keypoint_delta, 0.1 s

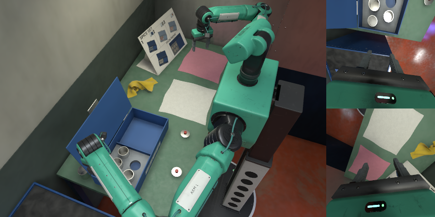R 209 954 1206, 1 100 -1, -95 1 -31, 73. L -250 976 444, 1 100 0, 93 -1 -37, 51. Base. Camera 2135, -1 78 62, 100 1 0

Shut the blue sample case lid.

R500500500 L499498504 B500500500
